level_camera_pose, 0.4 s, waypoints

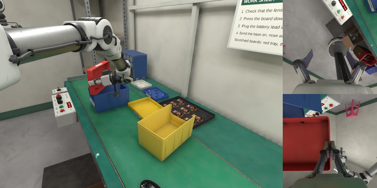R -274 314 781, -93 29 23, -24 -1 -97, 2. L -634 157 745, 0 100 0, 97 0 -24, 96. Camera 531, 0 44 90, 100 1 0
R431579445407529523476499403002 L342539436500600500597500476096

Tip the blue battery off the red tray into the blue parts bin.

R433579445405519525475500403000 L341539436
